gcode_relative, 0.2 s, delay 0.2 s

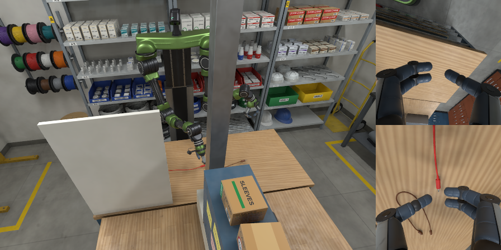R 602 73 69, -4 11 -99, -98 -22 2, 21, tips 0 -20 130, 12 18 130, -12 18 130. L 304 522 151, 22 4 -97, -17 98 0, 22, tips 0 20 130, 12 -19 131, -12 -19 130. Base. Camera 1507 -108 1113, -78 8 -63, 13 99 -3

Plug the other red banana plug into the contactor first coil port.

T1 G91 G1 X-0.1 Y0.5 Z-25.5 A0.4 B0.0 C-0.9 S21.1
